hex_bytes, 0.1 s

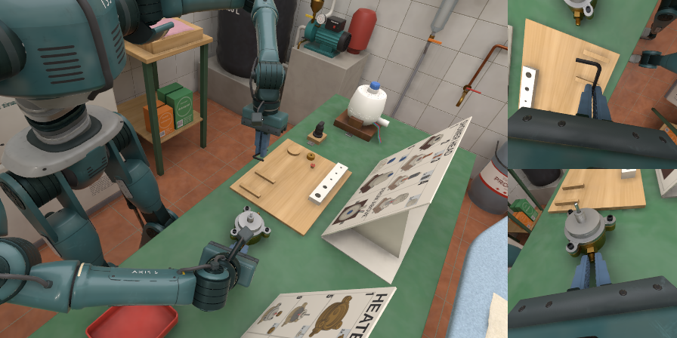R 43 634 398, 27 60 75, 94 0 -34, 11. L 84 534 645, 4 99 -15, -86 11 50, 5. Base. Camera 652, 8 68 73, 99 -12 0

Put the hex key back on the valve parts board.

800800800800800800FFF8148088D379B6CD886FF0800800800
